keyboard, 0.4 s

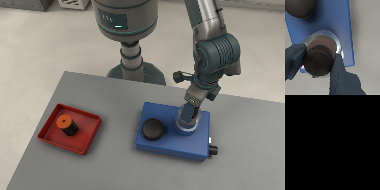R 151 593 316, -1 100 0, 60 1 80, 43. Base. Camera 790, -2 85 52, 100 3 0

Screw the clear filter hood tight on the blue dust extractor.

> d7 s17 e51 x10
